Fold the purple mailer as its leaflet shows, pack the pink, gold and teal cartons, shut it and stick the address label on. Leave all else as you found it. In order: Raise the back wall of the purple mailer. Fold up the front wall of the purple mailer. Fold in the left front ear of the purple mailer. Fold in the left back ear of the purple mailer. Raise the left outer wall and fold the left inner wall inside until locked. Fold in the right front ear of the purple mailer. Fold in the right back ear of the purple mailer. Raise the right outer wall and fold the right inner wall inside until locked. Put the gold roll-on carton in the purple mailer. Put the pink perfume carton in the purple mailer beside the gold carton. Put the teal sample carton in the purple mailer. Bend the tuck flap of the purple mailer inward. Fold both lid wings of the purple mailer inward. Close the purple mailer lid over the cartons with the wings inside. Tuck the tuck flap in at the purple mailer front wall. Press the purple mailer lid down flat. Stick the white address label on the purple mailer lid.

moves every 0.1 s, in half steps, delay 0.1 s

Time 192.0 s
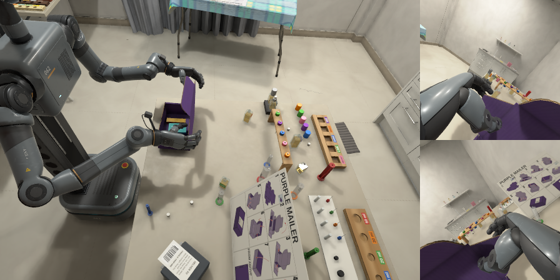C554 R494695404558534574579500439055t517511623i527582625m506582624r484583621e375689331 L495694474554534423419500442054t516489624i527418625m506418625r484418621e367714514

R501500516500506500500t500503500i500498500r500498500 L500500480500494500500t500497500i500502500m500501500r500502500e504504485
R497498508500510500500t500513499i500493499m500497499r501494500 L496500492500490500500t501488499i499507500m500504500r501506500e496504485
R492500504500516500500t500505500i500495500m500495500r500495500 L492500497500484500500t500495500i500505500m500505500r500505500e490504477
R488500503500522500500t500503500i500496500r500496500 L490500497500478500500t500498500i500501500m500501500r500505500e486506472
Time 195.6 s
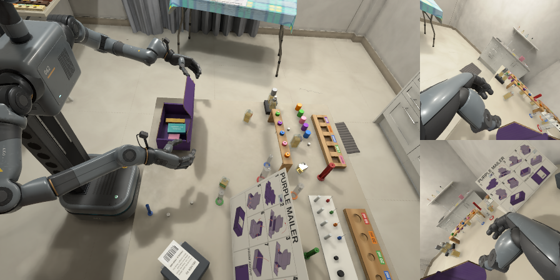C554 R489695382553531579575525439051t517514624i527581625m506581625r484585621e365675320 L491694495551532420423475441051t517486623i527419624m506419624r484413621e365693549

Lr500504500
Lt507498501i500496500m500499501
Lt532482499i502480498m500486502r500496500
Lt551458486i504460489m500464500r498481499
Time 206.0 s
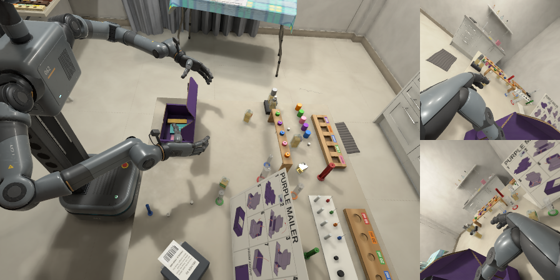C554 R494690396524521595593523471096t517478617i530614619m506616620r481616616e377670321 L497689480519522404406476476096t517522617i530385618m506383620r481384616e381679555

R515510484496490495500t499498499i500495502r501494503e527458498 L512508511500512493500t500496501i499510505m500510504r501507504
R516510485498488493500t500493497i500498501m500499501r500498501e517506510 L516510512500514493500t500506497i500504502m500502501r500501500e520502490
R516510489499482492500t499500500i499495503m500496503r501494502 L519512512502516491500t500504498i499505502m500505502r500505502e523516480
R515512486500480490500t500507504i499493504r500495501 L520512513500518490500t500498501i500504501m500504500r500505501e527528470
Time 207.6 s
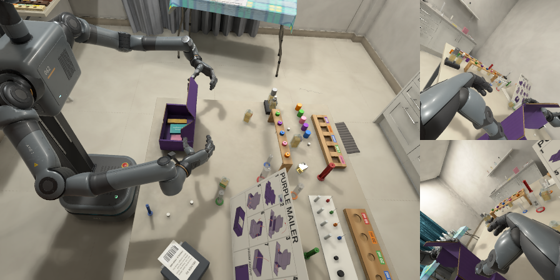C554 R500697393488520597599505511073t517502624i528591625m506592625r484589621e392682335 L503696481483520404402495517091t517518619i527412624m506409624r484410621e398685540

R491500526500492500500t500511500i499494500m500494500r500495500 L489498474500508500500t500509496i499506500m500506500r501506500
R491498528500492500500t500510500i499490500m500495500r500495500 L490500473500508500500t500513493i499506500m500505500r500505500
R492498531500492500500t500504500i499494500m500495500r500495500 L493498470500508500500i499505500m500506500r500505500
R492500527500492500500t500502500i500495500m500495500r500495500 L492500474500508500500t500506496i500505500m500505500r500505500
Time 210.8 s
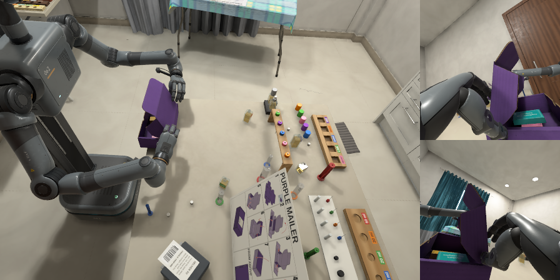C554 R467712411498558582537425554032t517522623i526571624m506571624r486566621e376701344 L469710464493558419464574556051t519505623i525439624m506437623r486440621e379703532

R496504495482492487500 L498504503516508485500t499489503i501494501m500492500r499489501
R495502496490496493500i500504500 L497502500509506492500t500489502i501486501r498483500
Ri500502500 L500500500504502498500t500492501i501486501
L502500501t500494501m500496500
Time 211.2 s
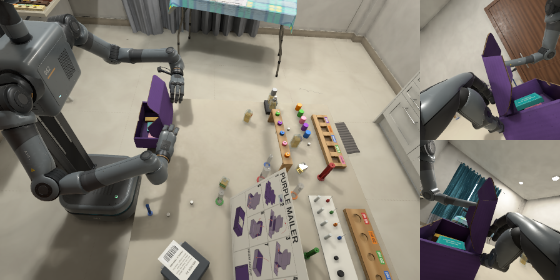C554 R467713410499568573527430566039t517519623i526575624m506575624r485575621e378698342 L468712465495568427477570567039t517494626i525442623m506434623r486434622e382700535

Lt500502500i498518498m500517499r502523500
Ri500499500 Lt500509499i498516500m500516500
Lt500511499i499513500r502522499
Lt500507499i501486501m500485500r499488499
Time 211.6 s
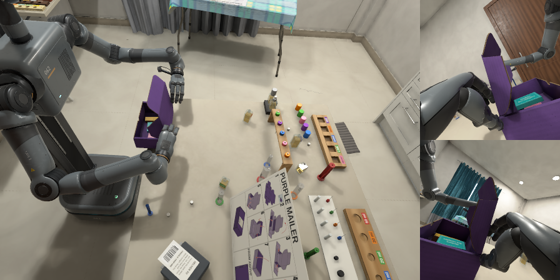C554 R467713410499568573528430566040t517519623i526576624m506575624r485575621e377698342 L468712466495569427476570568032t517493626i524447623m506442624r487443623e382700535

Lt500501500i502480501r498476499
Lt500497500i502482500m500485500
Lt500496500i501492499m500495500
Lt500507498i501492500m500496501
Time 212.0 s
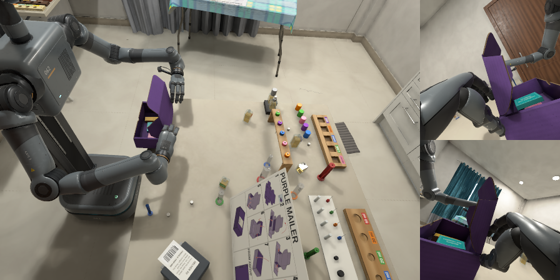C554 R467713410499568573528430566040t517519623i526575624m506575624r485575621e377698342 L468712466495568427476570568052t517499626i525433624m506429624r485428621e382700535

Lt500503498
Lt500497498
Lt500491499
Lt500490499
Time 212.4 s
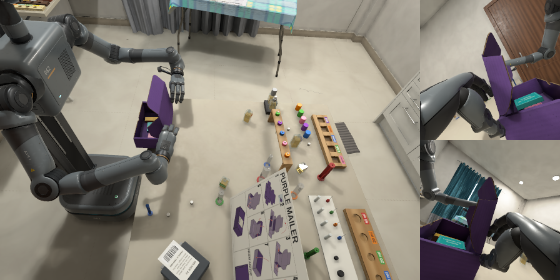C554 R467713410499568573528430566040t517519623i526575624m506575624r485575621e377698342 L468712466495568427476570568058t517500624i526425624m506425625r485425621e382700535

Lt500488500
Lt500493500i500503500m500502500
Lt501478498i499512498m500506498
Lt501482498i499512498m500508498r501508500
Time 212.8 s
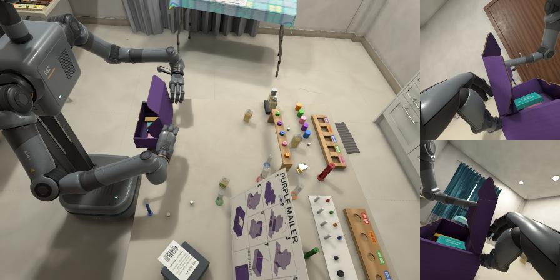C554 R467713410499568573528430566040t517519623i526575624m506575624r485575621e377698342 L468712466495568427476570568046t517488623i526425624m506425625r485425621e382700535

L498500499i500506499m500503499r500500501
Lt499506501i501491501m500495501r500499500
Li501489502
Li501490501
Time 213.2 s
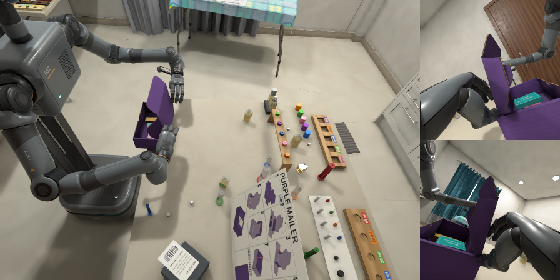C554 R467713410499568573528430566040t517519623i526575624m506575624r485575621e377698342 L468712465495568427476570568024t518472622i525434623m506430623r485427621e382700535

Rt500498500i500502500m500502500r500502500 Li500497501
R501500496 L502500504501500498500t500507500i500498500m500498500r500498500
R503500492t500497500i500503500m500503500r500503500 L504500508
R507498488t500496500i500504500m500504500r500504500 L508498513t500508500i500496500m500495500r500495500
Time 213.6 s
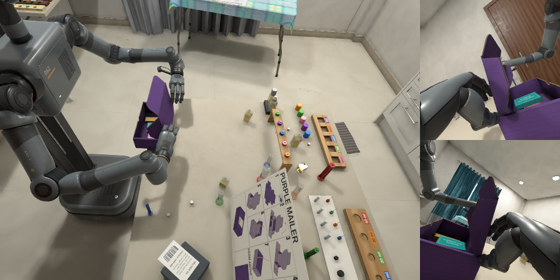C554 R467713409499568573528430566042t517517623i526576624m506576624r485577621e377698342 L468712466495569428477570568039t517480623i526424625m506425624r485425621e382700535

R509496484i500502500m500502500r500502500 L508498516499500502500t500502500i500498500m500498500r500498500
R508500483501506508500t500495500i500504500m500504500r500504500 L508500516498494509500t500505500i501495500m500494500r499494500
R504506485504512518500t500498500i500502500m500502500r500502500 L506504515498488516500t500501500i500498500m500498500r500498500
R500512487507520528500t500496500i500504500m500504500r500504500 L502510514495480526500t500504500i500495500m500495500r500495500
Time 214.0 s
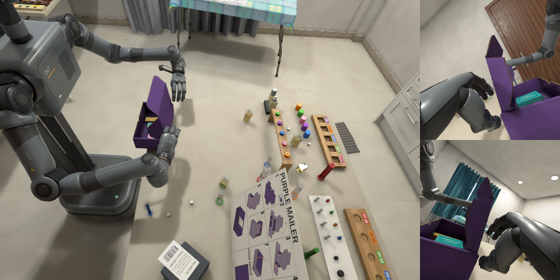C554 R469713406499568573530430565050t517514623i527579624m506580624r484580621e378697341 L470712469494568427474569567049t517486623i526421625m506421624r485421621e383699535

R500514490508526536500t500499500i500502500m500501500r500502500 L499514512494474535500t500501500i500498500m500499500r500499500
R499516492507528540500t500496500i500504500m500503500r500504500 L498516509492470541500t500504500i500496500m500496500r500496500
R499516492509528542500t500499500i500501500m500501500r500501500 L498516509492470541500t500502500i500499500m500499500r500499500
R499518492509530542500t500497500i500503500m500504500r500503500 L498516509492470541500t500504500i500497500m500496500r500496500
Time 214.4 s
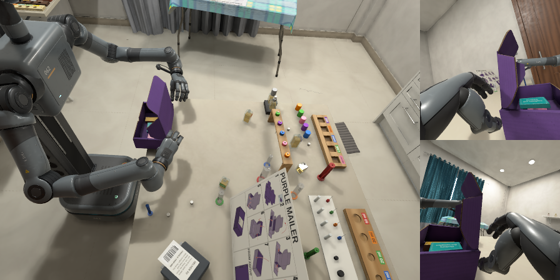C554 R468716404496563577557438554056t517511623i527583624m506583624r484583621e372698339 L470715471491563423446562557055t517489623i527417625m506417624r484417621e377700537

R499516492510530540500t500499500i500501500m500501500r500501500e468488476 L498516509495470541500t500501500i500499500m500499500r500499500
R497516490510528540500t500497500i500503500m500503500r500503500e472484474 L498516509495470541500t500503500i500497500m500497500r500497500
R496516492509528542500t500499500i500501500m500501500r500501500 L498516509492470541500t500501500m500499500r500499500
R496518492507530540500t500496500i500503500m500503500r500503500 L497518508492470541500t500503500i500497500m500497500r500497500e474482528
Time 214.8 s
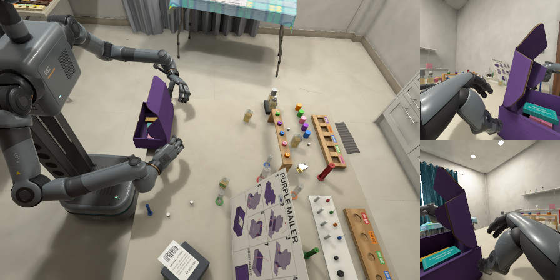C554 R468719403495557582581454537060t516509623i527585624m506585624r484585621e366696335 L470718473490557419421546542060t517492623i527415625m506415624r484414621e370700541

R496516495509528539500t500499500i500501500m500501500r500501500 L495516506493472540500t500502500m500499500r500499500
R492518507507522530500t500497500i500503500m500503500r500503500 L491516496495478531500t500503500i500498500m500497500r500497500
R487516520504514521500 L487516480497484520500
R489512524502508511500 L489512474
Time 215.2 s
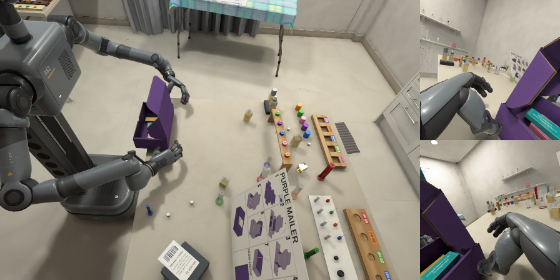C554 R467723402497549587597481514065t516506623i527588625m506588624r484588621e362691329 L469721473492549413404519520066t516494623i527412625m506412624r484412621e365696547

R496506522 L494506478500498503500
R500502517 L498502483
R499500512 L500500490
L500500493
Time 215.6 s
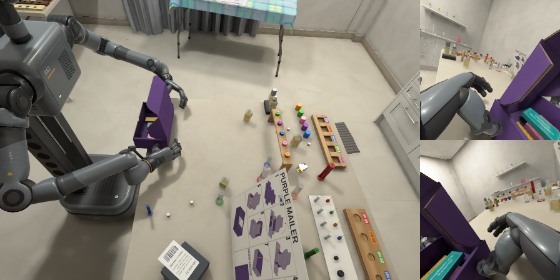C554 R466725406498549587598485511068t516504623i527589625m506589624r484589621e362690328 L468723469493549413402514517068t516496623i527411625m506410624r484410621e364696547

R499500504t501500501 L499500494
hold
Rt502500501 Lt502499501
Rt502501501 Lt502498501
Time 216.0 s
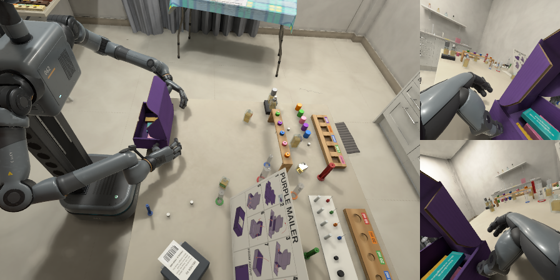C554 R466724407497549587598485511069t515504623i527589625m506589624r484589621e362689328 L468723468492549413403514517069t515497623i527411625m506410624r484410621e364696547

R505502504 L505502496t503498501
R512500504t503501500 L512502497
R526500505 L524502498t503497500
R539502504502500501500t503503500 L535502496t503496500
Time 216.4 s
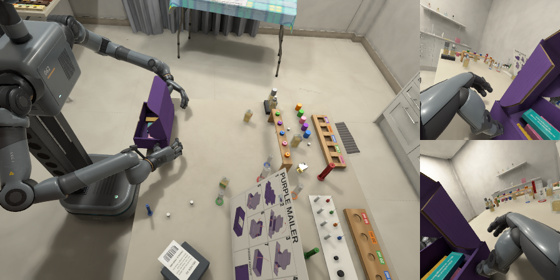C554 R467724407497549587598485512071t516502624i527589625m506589624r484589621e364690329 L469723468492549413403515517070t516498624i527411625m506410624r484410621e366696546

R545500503t503504500 L542500497500496500500
R549500501t503505500 L545500496t503495500
R548498503501500498500 L544500498
R548498503t503505501 L544500498t503495501
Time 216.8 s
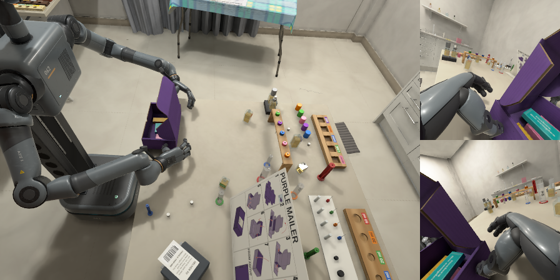C554 R477725407496548587598486512070t516503623i527589625m506589624r484590621e371692332 L479723468493549413402514516069t516496623i527411625m506410624r484410621e372697544

R549498504500500500500 L545498496497498500500
R549498504t504504501 L545498496498496499500
R548500503t504505501 L542500497
R542498504 L540500497
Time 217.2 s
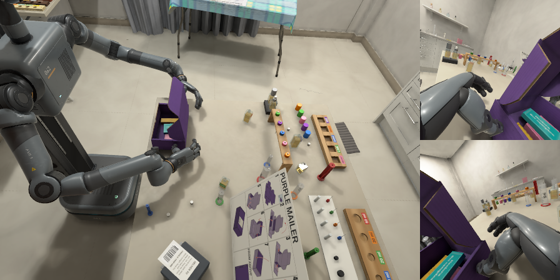C554 R488725407495548587598486514069t516503624i527589625m506589624r484590621e380693337 L488723469494549413402515515068t516495624i527411625m506410624r484410621e380697539

R534498505500500500500 L531500495t503497500
R524498505 L521498496
R511498506 L511498496
L504498495500498500500
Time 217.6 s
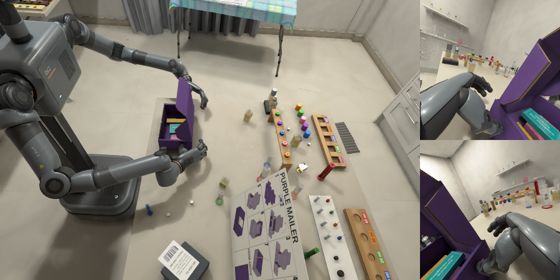C554 R494725407494549587598486514068t517505624i527589625m506589624r484590621e387693342 L494723469494549413402515515068t517495624i527411625m506410624r484410621e386697536

hold
Rt504503500 Lt504498500
R500498503t502502499i500499500m500499500r500499500 L498500496t504497500m500501500r500501500
R502496491t501502500i500497500 L501498508
R502492474t501507500i500494500m500497500r500496500e496492489 L502494524t502495500i500502500m500502500r500502500
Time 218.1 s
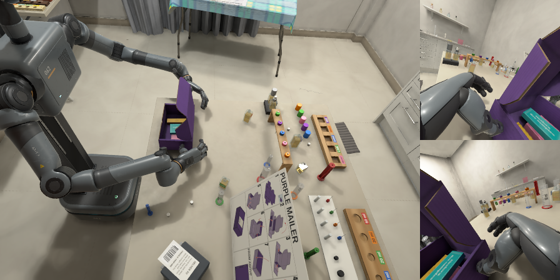C554 R494725407494549587598486514068t517505624i527589625m506589624r484589621e387693342 L494723469494549413402515515068t516495623i527411625m506410624r484410621e387697536

R503488460t500512500i499491500m500495500e495488484 L506488539t499497500m500501500r500503500
R503484455500502500500t500510500m500495500r501494500e496488485 L507482545t498493500i500505500m500502500r501506500
R505478456503502500500t499499500i500499500m500499500r500498500e497490488 L507476545497502500500t498497500m500504500r500504500
R505470459504500501500t499498500i500499500m500495500r500495500 L505470541494502501500t499496500i500505500m500505500r500505500
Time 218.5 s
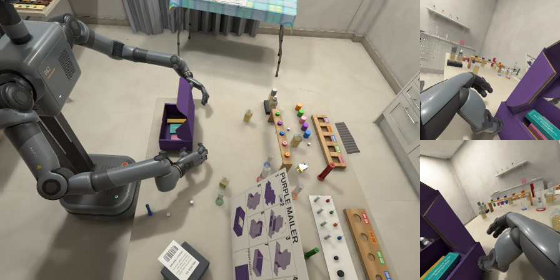C554 R495722399495549587598486513051t517515624i527581625m506585624r484585621e386691339 L495721476495549413402515514061t518490623i527414625m506412624r484414621e387695538

R500450470515496504500t499499500i500499500m500499500r500496500 L502450531485504504500t499498500i500505500m500505500r500505500
R496428479526492505500t500506499i500496500r501493500 L497428520475506506500t500496500i500505500m500505500r500505500
R490418493531490505500t500503500i500496500m500497500r500497500 L495416506470508507500i500505500m500505500r500505500
R491414506531490505500t500503500m500495500r500497500 L494416495468510506500t500497500i500504500m500505500e509492502
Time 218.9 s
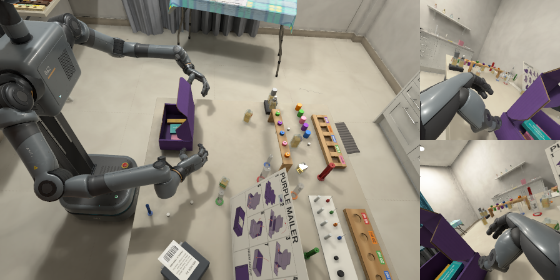C554 R495712393492538592598486514050t517515624i527579625m506583624r484580621e386689338 L496710482491539408402514516051t517486624i527420625m506418624r484420621e387693540

R491434518521494506500 L492434481478508503500t500501500i500501500m500500501
R491460528510496503500m500501500 L493458472489504502500t500495500i500503500m500501500
R494482528504496501500t500506500i500496500m500499500 L496482472t499500500i500501500
R498494523502496501500t500501500i500499500 L500494477499504502500t500495500i500503500m500502500
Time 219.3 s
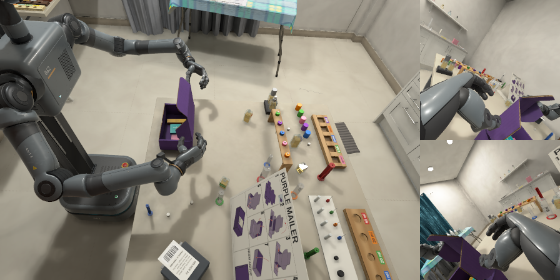C554 R493697396487523596598487517044t517517624i526577625m506578624r485577621e387689337 L494695479485524404403513519046t517484624i526423625m506421625r485423621e389692540

R500500527500492500500t500499500m500497500 L500500477500506500500t500501500i500499500m500502500
R499502534498490499500r500499500 L499502472500508500500t501500500i500499500r500501500
R494500538497484500500 L495502469503510500500t500501500i500499500
R487502535497480500500m500499500e523490510 L493500470503514500500m500501500
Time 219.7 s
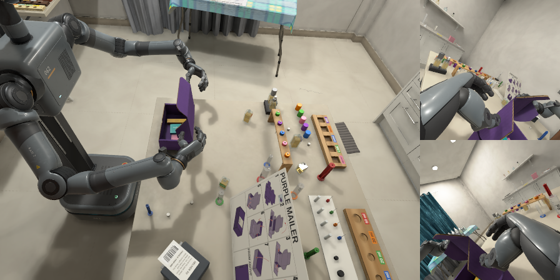C554 R492696403482523596597487522042t517518624i526575625m506577624r485577621e389689340 L493695474481523405403513522042t517482624i526424625m506423625r485423621e391692538

R484502535497480500500 L488502473503516500500
R485502534497482500500 L485502474503516500500
R487500530498486499500 L483502472502516501500
R490500523498492499500t501503500i500498500m500498500r500498500 L485500469502514501500
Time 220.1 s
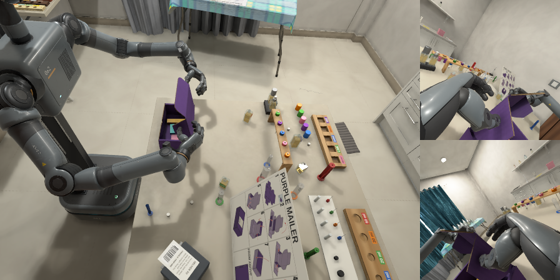C554 R489697410468525591593488536042t516517624i526576625m506576624r485576621e394687342 L491695468471525408407513533042t517482624i526424625m506424624r485424621e394692536

R495500516t501504500m500499500 L490500473500510500500
R499500512500504500500t501507499i500497500m500499500r501494500 L493500480500506500500t500498500i500502500m500502500r500502500
R500500513502508501500 L496500485t501497500m500501500r500505500
R501500516502510501500t501507499i500497500m500498500r500495500 L498500486500496500500t501493500i500503500m500502500
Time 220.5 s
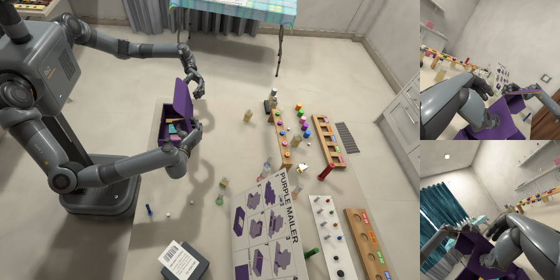C554 R488697414466526590591488538039t516519624i526574625m506575624r485574621e395688343 L488695463463525411410512541042t516483623i526424625m506424624r485424621e397692534

R502498514501510498500 L499500484500492500500r500504500
R503498510501510498500t501505500i500498500m500498500r500498500 L502500484498490499500
R504500505502510501500t500504500i500498500m500498500r500498500 L502500487498490499500t500494499i500503500m500502500r500503500
R505498504502510501500t500504500i500498500m500498500r500498500 L503500490498490499500i500504500m500503500r500503500
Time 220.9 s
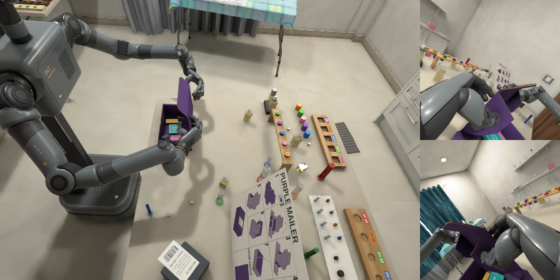C554 R488697416472525593594487532031t517524623i526571625m506573624r485569621e393689343 L488695460467525409408512537035t517478624i526427625m506426624r485429621e395693534

R505498504503510500500t500504500i500497500m500498500r500498500 L505500494500490500500t501495499r500503500
R506500502503510500500m500498500r500498500 L506498495499488502500t501496499i500503499m500503499r500503500
R504500501t501504500i500497500m500497500r500498500 L505498496497488500500t501496500m500502500
R504500501500504500500i500497499r500497500 L504500498498490499500i500502500m500502500r500502500
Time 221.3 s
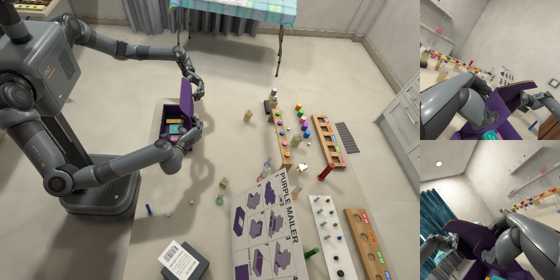C554 R490696417478523595596487525026t517527623i526569625m506571624r486566621e391690342 L490695458473525407406512531028t517474623i526431624m506429624r486433621e393694534

R502500501t501505499i500496499m500497500 L506500499
R500500500500502500500t501506499i500495499m500497500r500498500 L506500499500494500500t500497500i500502500m500502500r500502500
Rt501507498 Lt500496500i500503500m500502500r500502500
Rt500507498i500494499m500498499r500499500 Lt500495499r500502500
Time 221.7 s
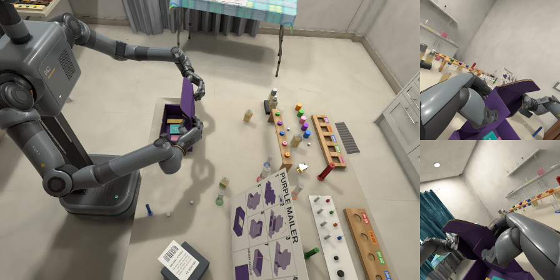C554 R490696417480523595596487524023t517528623i525567624m506568624r486564621e391690342 L491695458477524406404513527025t517473623i525432624m506431624r486435621e392695535

Rt500508498i500494499m500498499r500498500 Li500503500m500502500r500502500
Rt501509498i499493498m500498499 Lt501495499i500503499m500502500r500502500
Rm500498500 Li500504499
Ri500494499r500499500 Lt501495499
